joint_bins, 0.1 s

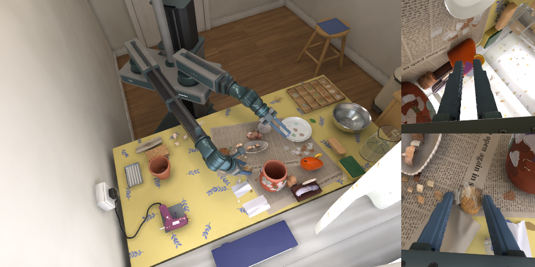R joints -56 234 237 37 -84 97, 439 650 20, -44 42 -80, 69 73 0, 44. L joints 71 14 4 -10 -29 -29, 237 769 95, 21 85 -48, -67 48 56, 14. Torso joints 471. Camera 928 760 1031, -48 -32 -82, -42 90 -11

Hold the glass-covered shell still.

128 128 128 128 128 128 137 129 128 128 143 128 146 38 128
